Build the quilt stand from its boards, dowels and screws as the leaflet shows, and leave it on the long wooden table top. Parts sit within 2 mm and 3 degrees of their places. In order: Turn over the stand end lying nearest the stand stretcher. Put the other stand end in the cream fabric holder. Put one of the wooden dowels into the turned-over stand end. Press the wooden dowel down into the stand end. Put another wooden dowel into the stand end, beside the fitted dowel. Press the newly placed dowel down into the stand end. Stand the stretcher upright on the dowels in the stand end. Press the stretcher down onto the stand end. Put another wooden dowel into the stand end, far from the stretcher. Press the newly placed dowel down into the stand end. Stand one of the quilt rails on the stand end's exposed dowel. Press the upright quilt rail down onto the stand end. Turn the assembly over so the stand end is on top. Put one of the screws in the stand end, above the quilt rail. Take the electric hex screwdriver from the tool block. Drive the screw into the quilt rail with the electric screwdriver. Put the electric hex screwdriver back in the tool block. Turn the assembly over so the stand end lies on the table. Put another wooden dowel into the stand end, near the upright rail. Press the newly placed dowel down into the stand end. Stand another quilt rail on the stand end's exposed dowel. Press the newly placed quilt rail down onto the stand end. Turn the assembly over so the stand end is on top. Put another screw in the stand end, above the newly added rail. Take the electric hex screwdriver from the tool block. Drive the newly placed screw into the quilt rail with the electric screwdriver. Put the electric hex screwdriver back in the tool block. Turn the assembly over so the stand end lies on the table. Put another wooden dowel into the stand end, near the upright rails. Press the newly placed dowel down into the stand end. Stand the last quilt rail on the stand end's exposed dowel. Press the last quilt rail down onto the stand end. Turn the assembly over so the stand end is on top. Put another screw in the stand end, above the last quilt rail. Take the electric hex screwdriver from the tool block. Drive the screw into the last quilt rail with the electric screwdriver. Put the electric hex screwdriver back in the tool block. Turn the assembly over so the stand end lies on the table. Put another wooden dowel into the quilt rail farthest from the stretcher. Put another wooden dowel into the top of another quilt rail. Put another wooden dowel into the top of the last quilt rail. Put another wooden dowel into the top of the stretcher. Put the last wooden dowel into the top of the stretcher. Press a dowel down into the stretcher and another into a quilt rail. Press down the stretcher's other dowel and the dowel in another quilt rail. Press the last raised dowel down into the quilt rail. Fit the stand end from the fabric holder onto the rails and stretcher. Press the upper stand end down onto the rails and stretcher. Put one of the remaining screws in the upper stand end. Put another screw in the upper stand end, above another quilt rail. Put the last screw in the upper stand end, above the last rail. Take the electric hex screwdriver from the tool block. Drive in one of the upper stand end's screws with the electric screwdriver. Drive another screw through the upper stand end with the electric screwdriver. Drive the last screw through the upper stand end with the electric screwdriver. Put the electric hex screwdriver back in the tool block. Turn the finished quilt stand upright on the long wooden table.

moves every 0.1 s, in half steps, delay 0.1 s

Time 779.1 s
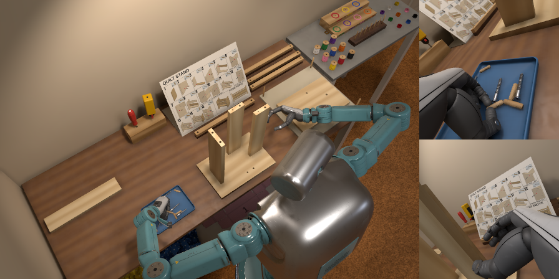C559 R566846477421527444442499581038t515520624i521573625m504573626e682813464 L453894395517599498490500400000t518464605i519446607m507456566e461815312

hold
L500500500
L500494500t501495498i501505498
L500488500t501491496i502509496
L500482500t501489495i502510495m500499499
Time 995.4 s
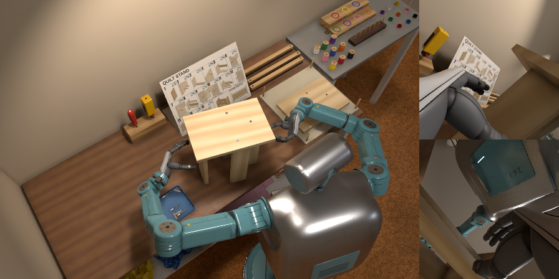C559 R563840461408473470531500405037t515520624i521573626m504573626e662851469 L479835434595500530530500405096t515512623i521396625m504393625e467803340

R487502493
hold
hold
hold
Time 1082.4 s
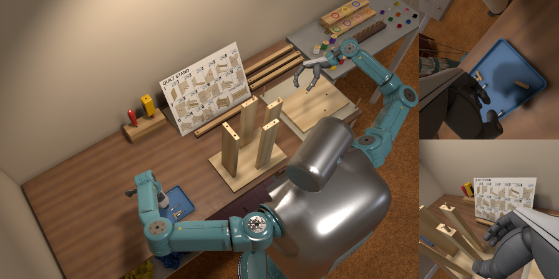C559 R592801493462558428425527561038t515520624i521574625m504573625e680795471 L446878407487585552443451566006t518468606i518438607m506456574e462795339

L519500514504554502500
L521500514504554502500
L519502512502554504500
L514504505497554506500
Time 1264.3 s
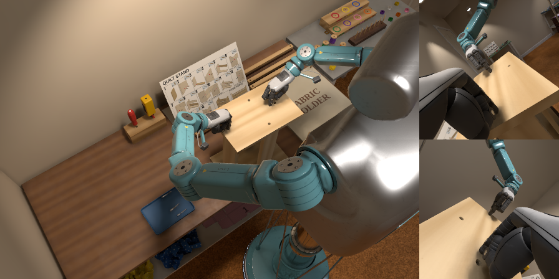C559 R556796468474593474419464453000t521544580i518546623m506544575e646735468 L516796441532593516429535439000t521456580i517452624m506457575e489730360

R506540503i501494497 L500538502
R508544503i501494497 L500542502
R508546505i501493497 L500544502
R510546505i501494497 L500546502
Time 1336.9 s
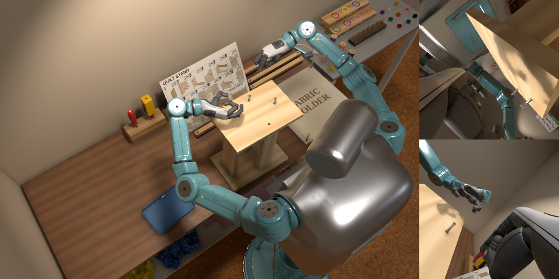C559 R547783499455587479422450463000t521544580i517548625m506544575e640783486 L518780461563515576423494564044t514492620i515411623m506456574e484792378

L411490527499460530500t502503504
L405490534501454532500t501500501
L401486532503452530500t501501500e476462474
L397480525505452531500t499501500e476460472
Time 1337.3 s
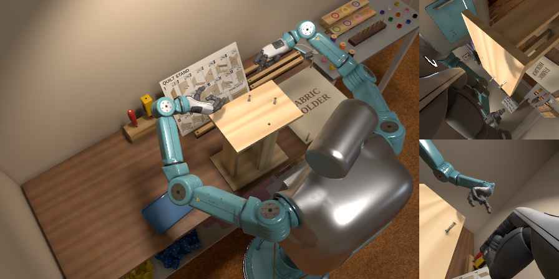C559 R547783499455587479422450463000t521544580i517548625m506544575e640783486 L497778468532525591411476538048t516496624i515409625m506456574e479784373

L394474517506454529500t499501500
L395468511506456527500
L397464505508458527500
L400458499510460527500
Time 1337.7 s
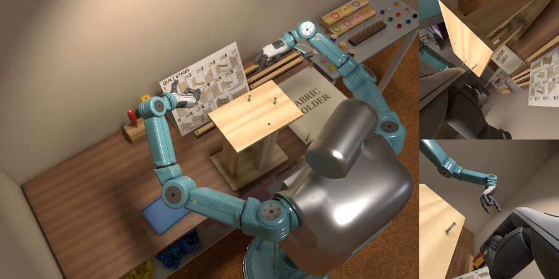C559 R547783499455587479422450463000t521544580i517548625m506544575e640783486 L474771471496524597410457507049t515497624i515409625m506456574e476777369

L402454492510462525500
L405452488510462521500
L411460484508462519500
L427492482502464504500
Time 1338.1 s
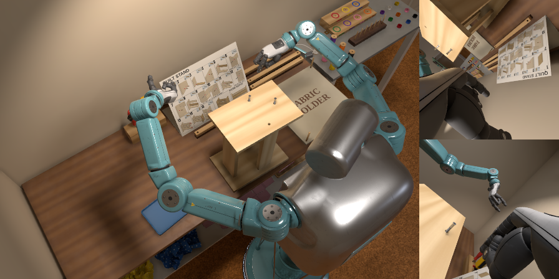C559 R547783499455587479422450463000t521544580i517548625m506544575e640783486 L450761468464514592421443478049t515497624i515409625m506456574e474772364

L445528481493464489500e492498475
L461564483486464475500
L471582481483462466500
L480594478481462460500
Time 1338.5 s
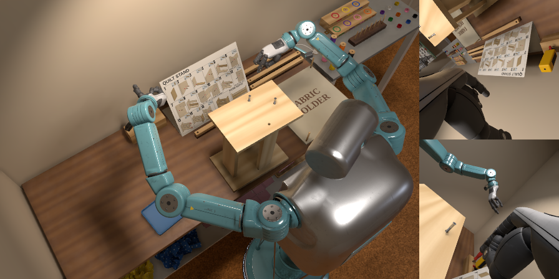C559 R547783499455587479422450463000t521544580i517548625m506544575e640783486 L442773464447529580420453464049t515497624i515409625m506456574e473774360

L482594474483460460500
L486594473483460462500
L488592471485458463500
L491590469487458463500
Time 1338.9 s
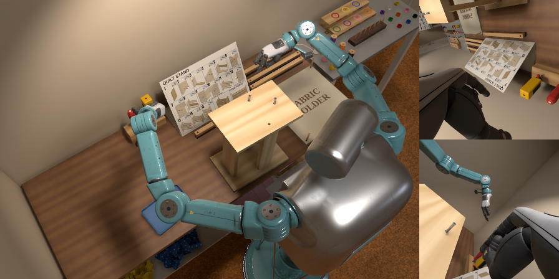C559 R547783499455587479422450463000t521544580i517548625m506544575e640783486 L439796457438556555423472442049t515497624i515409625m506456574e473780356

L493590465487458465500
L495590461487456465500e500518478
L499590462489454465500e500516478
L501590460489452467500
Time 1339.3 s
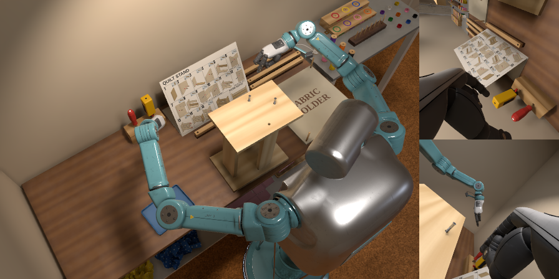C559 R547783499455587479422450463000t521544580i517548625m506544575e640783486 L438814449440573533437482424049t515497624i515409625m506456574e473784351

L504588458491452469500
L506584458493452469500
L508582457493452469500
L512582455494452471500
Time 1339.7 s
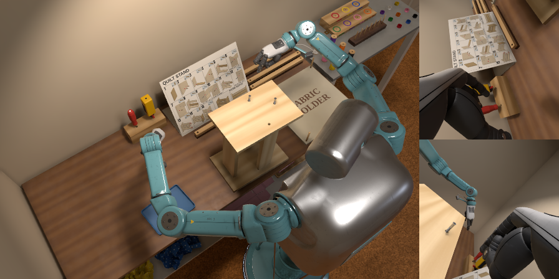C559 R547783499455587479422450463000t521544580i517548625m506544575e640783486 L439832439451587508463488408049t515497624i515409625m506456574e474789347

L514582453494450471500
L514580451496450474500
L516580451496448474500
L518578451496448476500
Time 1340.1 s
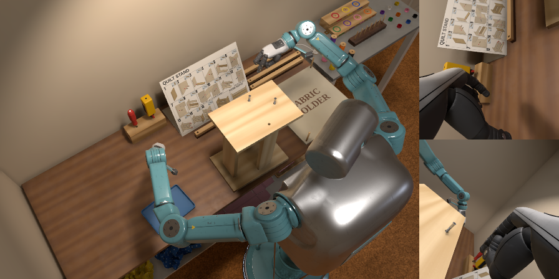C559 R547783499455587479422450463000t521544580i517548625m506544575e640783486 L443850428470595491496489401049t515497624i515409625m506456574e476794341

L520576450498448476500
L523572448500448478500
L525570448500448478500
L527568448502448480500
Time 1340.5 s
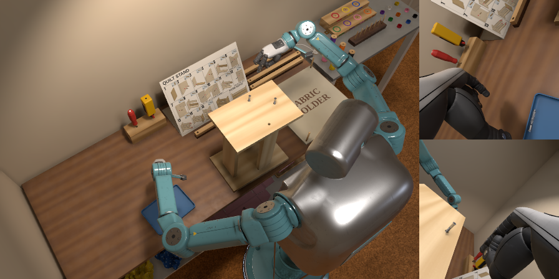C559 R547783499455587479422450463000t521544580i517548625m506544575e640783486 L449865417491598482531486406049t515497624i515409625m506456574e478799335

L527568446502448480500
L524558450501452484500
L520546460501460486500
L517532471501472490500
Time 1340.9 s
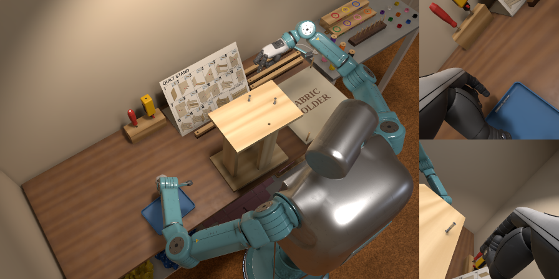C559 R547783499455587479422450463000t521544580i517548625m506544575e640783486 L454877407509598483559481421049t515497624i515409625m506456574e481803329

L512522481501482494500
hold
L500504498
hold
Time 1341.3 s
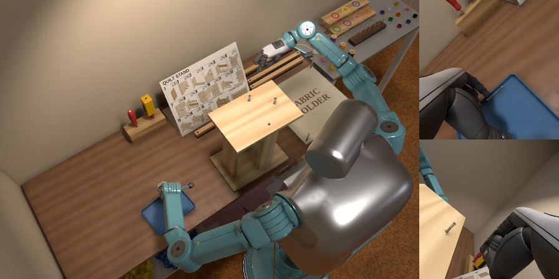C559 R547783499455587479422450463000t521544580i517548625m506544575e640783486 L456880405513598484564479426049t515497624i515409625m506456574e482804327

L500500500
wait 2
L498508502e497498506
L498518504500498500500
L498518504
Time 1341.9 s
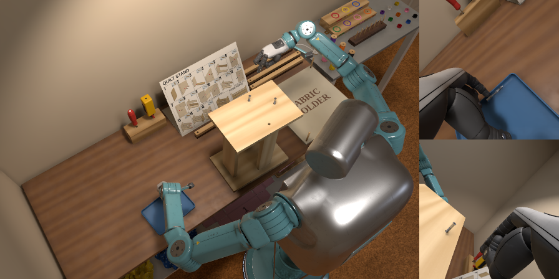C559 R547783499455587479422450463000t521544580i517548625m506544575e640783486 L455882405513598484565479427049t515497624i515409625m506456574e482804328

L500516502
L500512502500500498500
L500510500
L502506496
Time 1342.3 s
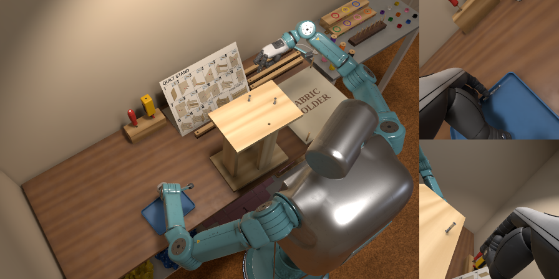C559 R547783499455587479422450463000t521544580i517548625m506544575e640783486 L455885405514598484565479427049t515497624i515409625m506456574e482805329

L509504493
L513500487
L516500481
L516500479
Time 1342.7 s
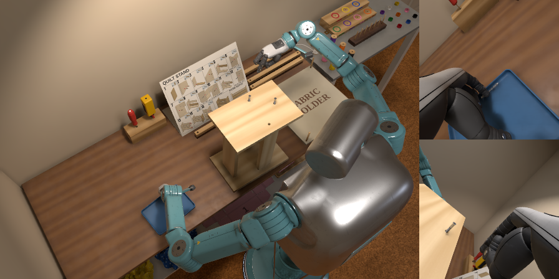C559 R547783499455587479422450463000t521544580i517548625m506544575e640783486 L458885403514598485565479427049t515497624i515410625m506456574e482805327

L518500479
L518500481
L518500481
L518500479
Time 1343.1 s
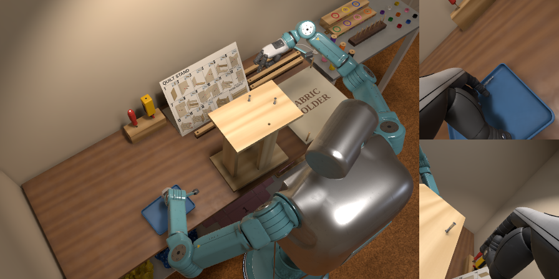C559 R547783499455587479422450463000t521544580i517548625m506544575e640783486 L461885399514598484565479427049t515497624i515410625m506456574e483803322

L518500481
L509496489
L502492496
L500482500
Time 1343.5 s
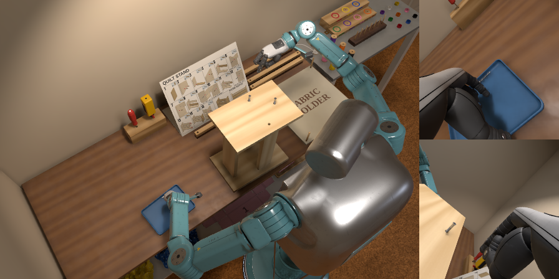C559 R547783499455587479422450463000t521544580i517548625m506544575e640783486 L464884396514598484565479427049t515497624i515410625m506456574e483801320

L498472502
L498464502
L498464502
L500476502
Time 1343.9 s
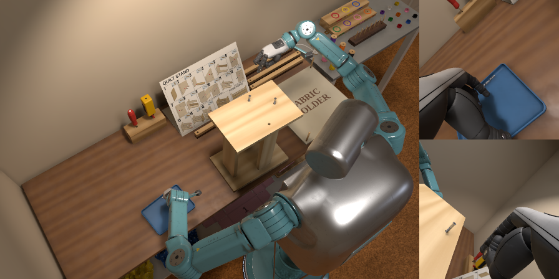C559 R547783499455587479422450463000t521544580i517548625m506544575e640783486 L463877396514598484565479427049t515497624i515410625m506456574e481798318

hold
hold
hold
L489504509
L478508518
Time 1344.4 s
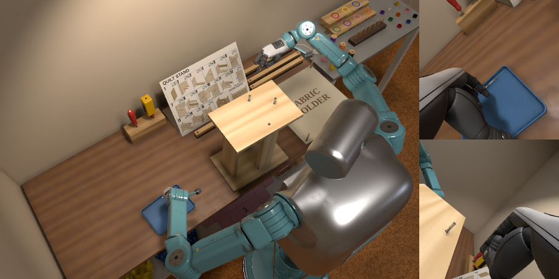C559 R547783499455587479422450463000t521544580i517548625m506544575e640783486 L463876397514598484565479427049t515497624i515410625m506456574e481798319

L470514526
L468520527
L470524524502500502500
L479526516
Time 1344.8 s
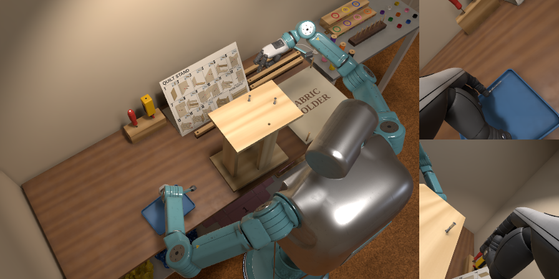C559 R547783499455587479422450463000t521544580i517548625m506544575e640783486 L457880402515598484565479427049t515497624i515410625m506456574e482803325

L487522509
L494516505
L498508502
hold
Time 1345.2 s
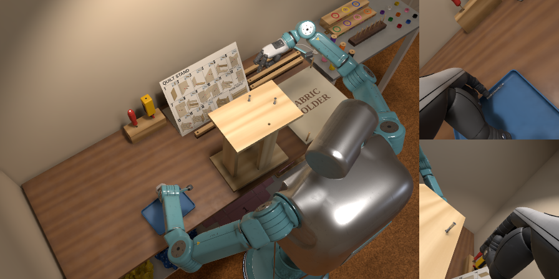C559 R547783499455587479422450463000t521544580i517548625m506544575e640783486 L454884404514598485565480427049t515497624i515410625m506456574e482805328

hold
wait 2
L500502500
L500504500
L500504500
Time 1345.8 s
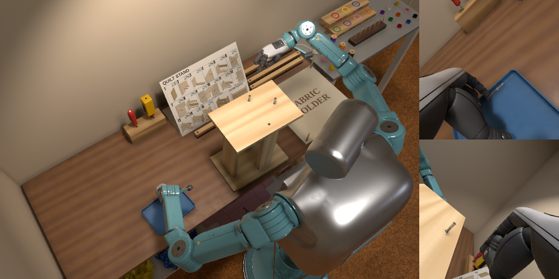C559 R547783499455587479422450463000t521544580i517548625m506544575e640783486 L454884404514598485565480427049t515497624i515410625m506456574e482805328

L500504500
L500504500
L500504500
L500504500
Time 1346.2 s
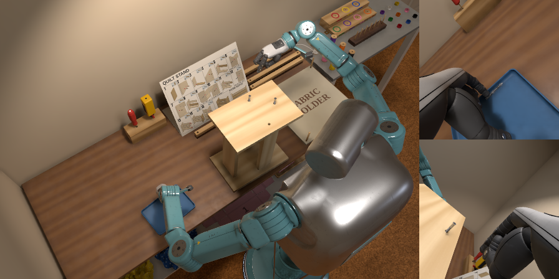C559 R547783499455587479422450463000t521544580i517548625m506544575e640783486 L454885404514598485565480427049t515497624i515410625m506456574e483805328

L500504500498500500500
L500504500
hold
L500506498
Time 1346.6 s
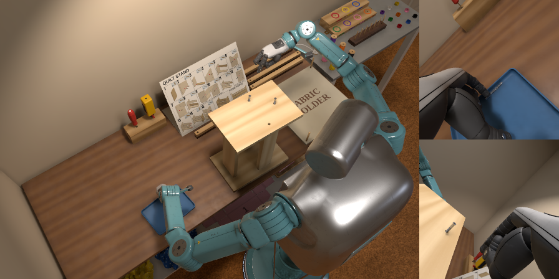C559 R547783499455587479422450463000t521544580i517548625m506544575e640783486 L454885404513598485565479427049t515497624i515410625m506456574e483806329

L500500500
hold
L500500500i501500500
hold
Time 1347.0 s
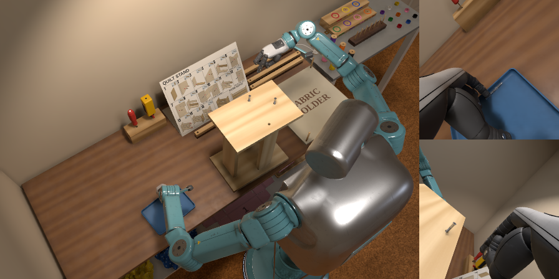C559 R547783499455587479422450463000t521544580i517548625m506544575e640783486 L454885404514598484565479427049t515497624i515410625m506456574e483806328

hold
hold
hold
L502502498i500500501
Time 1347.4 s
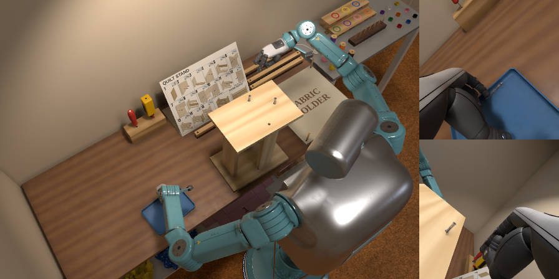C559 R547783499455587479422450463000t521544580i517548625m506544575e640783486 L454885404514598484565479427049t515497624i516410625m506456574e483806329

L502502496500500498500
L504502494
L505504492
L507506493
